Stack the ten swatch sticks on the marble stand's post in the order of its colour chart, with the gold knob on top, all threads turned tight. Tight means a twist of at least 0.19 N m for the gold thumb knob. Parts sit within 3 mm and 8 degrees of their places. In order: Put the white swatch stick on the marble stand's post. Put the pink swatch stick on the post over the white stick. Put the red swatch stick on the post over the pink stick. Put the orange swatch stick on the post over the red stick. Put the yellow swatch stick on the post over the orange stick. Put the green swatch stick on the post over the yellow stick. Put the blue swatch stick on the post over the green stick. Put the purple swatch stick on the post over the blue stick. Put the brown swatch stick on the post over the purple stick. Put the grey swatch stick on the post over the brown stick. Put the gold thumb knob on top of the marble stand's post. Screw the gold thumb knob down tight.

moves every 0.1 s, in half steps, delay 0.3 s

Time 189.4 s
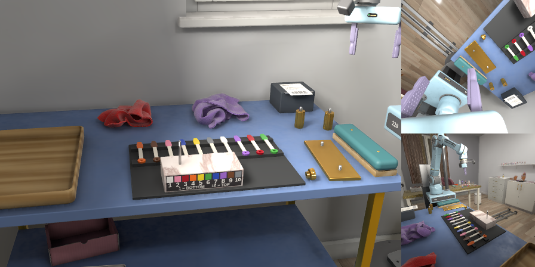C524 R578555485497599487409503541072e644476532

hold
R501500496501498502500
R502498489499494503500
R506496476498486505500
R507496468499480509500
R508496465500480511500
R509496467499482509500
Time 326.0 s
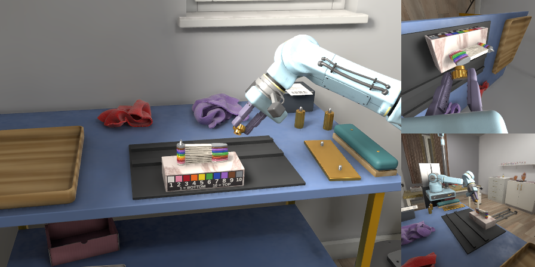C524 R514598486437577491433440456027e619582467

R454502491535454502500
R454502491535454502500
R455502493535454502500
R452504492535454502500
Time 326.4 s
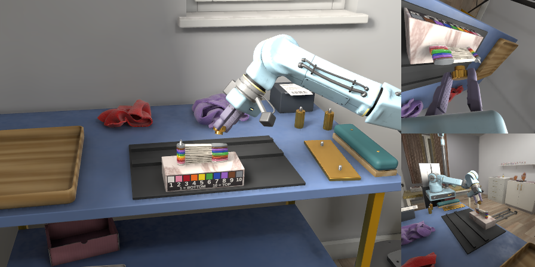C524 R503598483439579492455457422027e609583474

R455504493532456501500
R460502495530458502500
R465502498526462501500
R474502499518474502500
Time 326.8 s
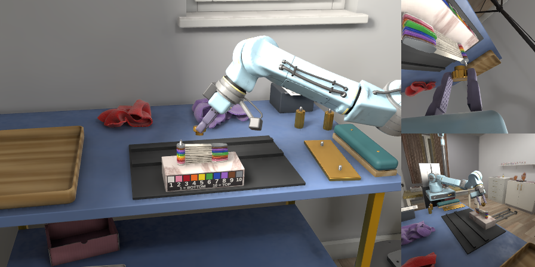C524 R493599482441581492486480403027e600582483

R483500500511482502500
R493500498507490502500
hold
hold
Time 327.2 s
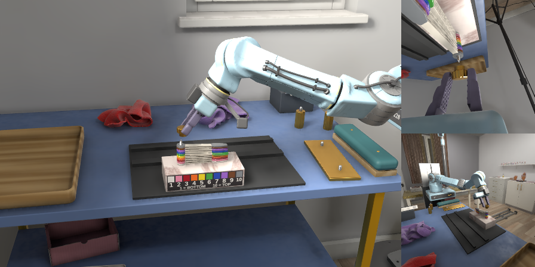C524 R486600481443582492510498401027e594580489

hold
R500502500
R501506502
R501508502
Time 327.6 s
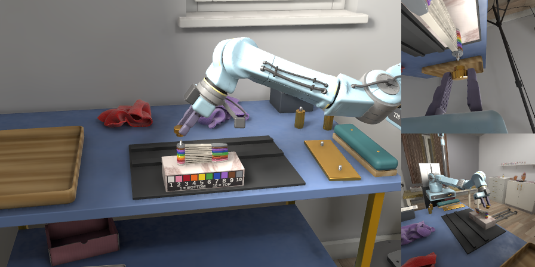C524 R486600481442581492513500401027e594580490

R500510500
R499508498
R500508500
R501510502e498512505
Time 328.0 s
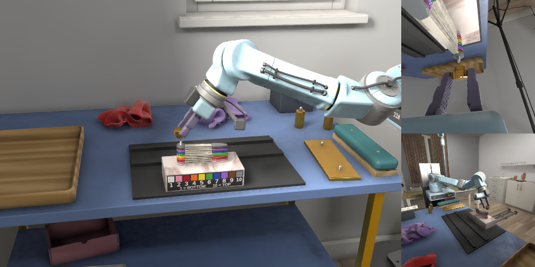C524 R486601481442581492513500401027e594581490

R500512500
R500512500
R500508500
R500506500
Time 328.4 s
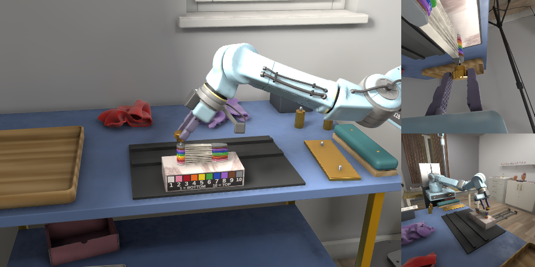C524 R486603481442581492513500401027e594583490

R499500498
hold
hold
R497498499500512500500
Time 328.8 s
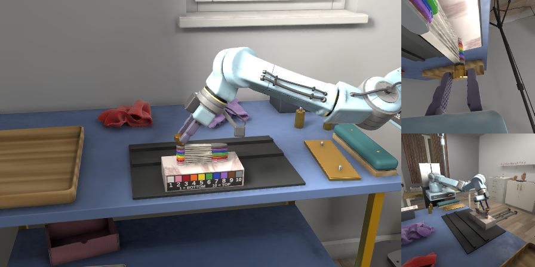C524 R486605481443582492513500401027e594584490

R495500498497526499503
R493500498496536499500
R493500498491538499497e496474499
R496498499484540497496
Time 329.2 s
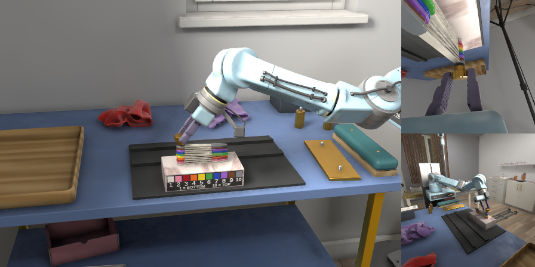C524 R486605481442582497504499400027e594583490

R496496499478544497500
R494494502466548495500
R494492502454550491500
R494492507446556486496
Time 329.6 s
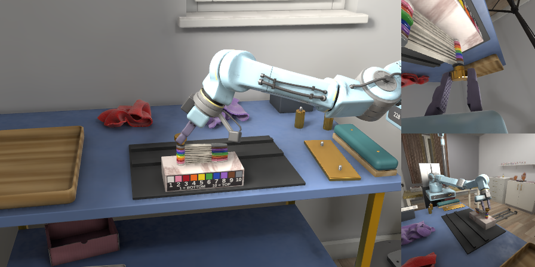C524 R484605481444583506473489404028e592577491

R495492508441560483500
R495494510444568482500
R496494512447574479500
R497496514454578480500
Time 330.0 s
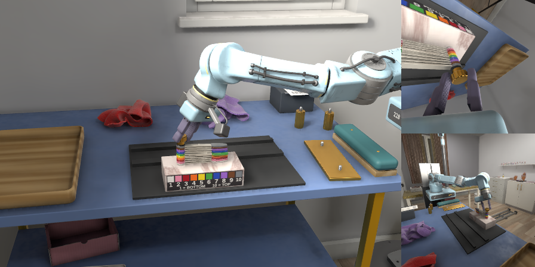C524 R483604481454588495437463432029e587569498

R500498517460586483500
R502500516465588485500
R506500515469588486500
R507502514471586485500
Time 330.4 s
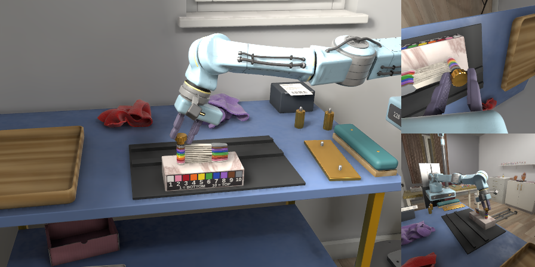C524 R482604484460591489409459494029e582563507

R511504513470584488500
R513504512470588488500
R515506507469590486500
R515508505467590486500e503482501
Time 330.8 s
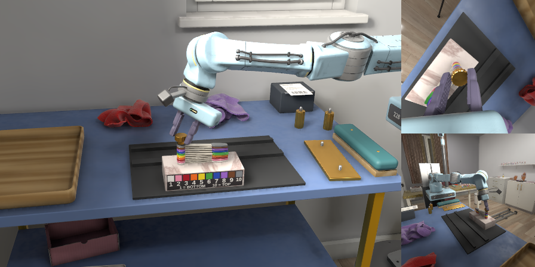C524 R482604486462592493424473559029e581562508

R516510503470590488500e499482498
R517510500467594486500
R516510496467590486500
R515508494468590488500
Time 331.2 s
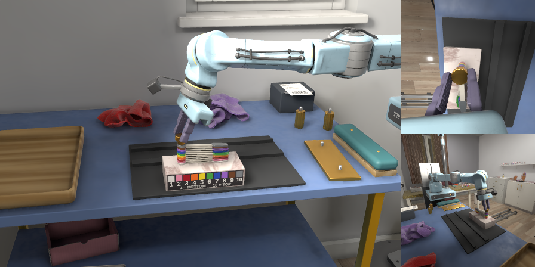C524 R484604488466594496477495597028e581559508

R514508493466590489500
R513506489466592489500
R512504487466592489500
R510504486466592489500
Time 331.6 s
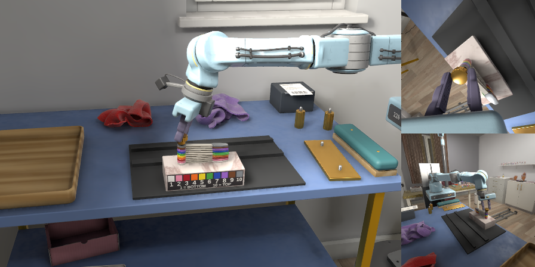C524 R487605488471596496543517588028e581558508

R507502485467590491500
R505500483467590491500
R502500482467592491500
R500498483467592491500
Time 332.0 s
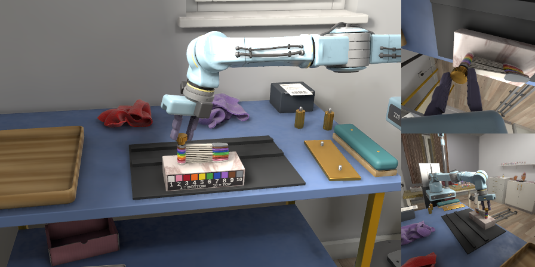C524 R489606486475596492590526535028e581558509

R498498484466592489500
R496498484469588490500
R496498489473576491500
R497500491480554492500
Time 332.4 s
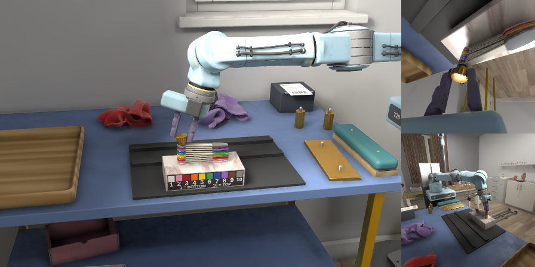C524 R489605483474596486591519463028e581557508

R500502494490528495500
hold
hold
R504502494497498497511
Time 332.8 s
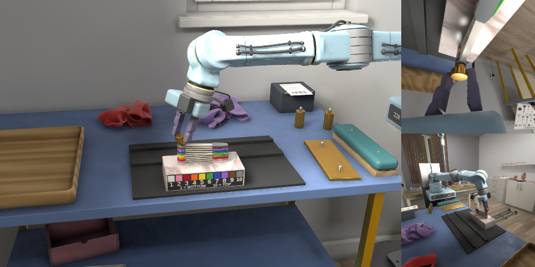C524 R488605482472595484569508428027e581557508

R506500493497494497500
R509500497506472500500
R510500505517446505500
R508504510524426506500
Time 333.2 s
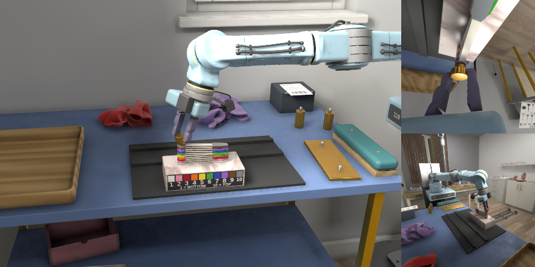C524 R488605481473595483569507428035e581557509

R505504513529414509500
R502504516529410511500
R501502515529410511500
R499502515531408510500
